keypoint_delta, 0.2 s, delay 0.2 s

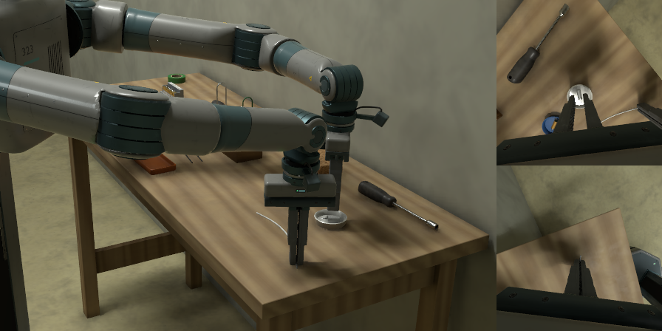R 103 696 1205, 0 100 0, -100 0 -1, 2. L 190 659 1373, 0 100 0, -12 0 -99, 20. Camera 708, 1 39 92, 100 -2 0

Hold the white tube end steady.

R487466505508500501517501499 L500500500
